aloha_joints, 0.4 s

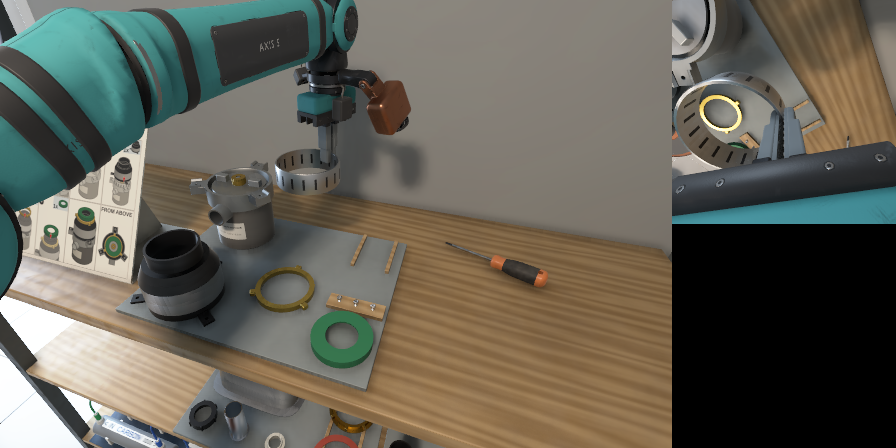R joints 12 22 64 0 93 102, 863 -168 203, 1 0 -100, 92 -40 1, 3. Base. Camera 257 -358 461, 80 23 -55, 28 -96 0
[0.207, 0.392, 1.114, 0.002, 1.623, 1.773, 0.03, 0.000, 0.000, 0.000]

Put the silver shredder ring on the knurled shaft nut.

[0.109, 0.384, 1.075, 0.004, 1.674, 1.872, 0.00, 0.000, 0.000, 0.000]
